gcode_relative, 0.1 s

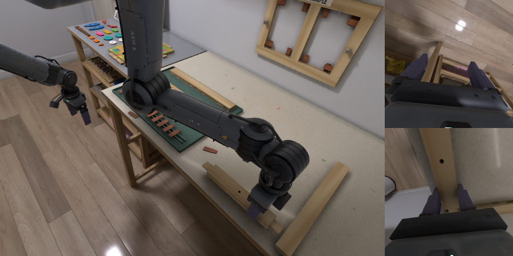R 58 -578 840, 0 0 -100, 98 -21 0, 39. L 61 269 694, 0 0 -100, 0 100 0, 94. Base. Camera -285 -567 1395, 61 38 -69, 58 -81 6

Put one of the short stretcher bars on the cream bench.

T1 G91 G1 X-2.3 Y0.2 Z-6.2 A0.0 B0.0 C0.0 S27.7
